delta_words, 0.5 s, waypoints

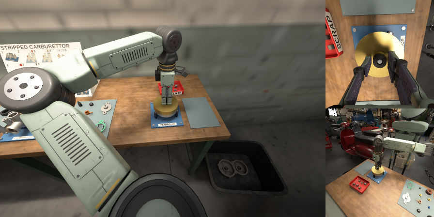R 16 366 421, 0 100 0, 6 0 -100, 37. Base. Head -5 46. Camera 482, 0 72 69, 100 0 0

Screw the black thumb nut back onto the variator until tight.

R left 1 ccw 42 close 37 B499500500
